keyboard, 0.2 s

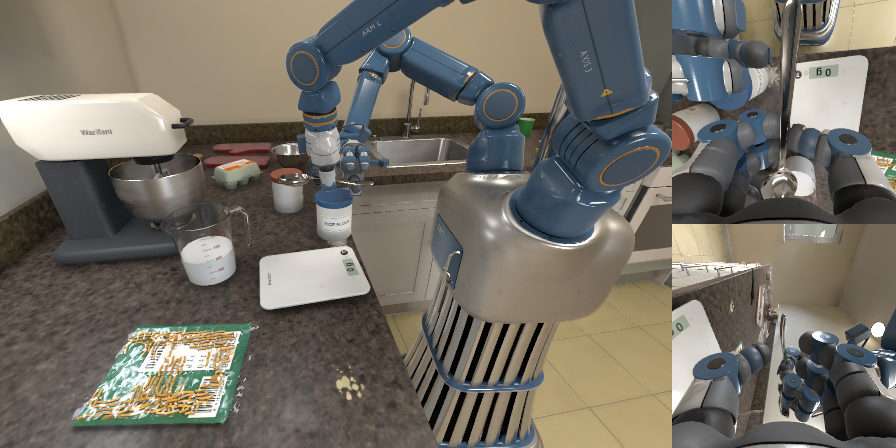R 44 235 625, 4 0 -100, 0 -100 0, 24, tips 0 -24 116, 15 23 117, -15 23 117. L -20 229 577, 5 98 20, 16 19 -97, 2, tips 0 13 106, 15 -12 109, -15 -11 109. Camera 1343, 0 50 87, 100 0 0

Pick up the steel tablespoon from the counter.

R> d1 s15 x5 thumb 0 0 -1 index 0 1 -1 middle 0 1 -1 L> a1 r1 k1 q1 x2
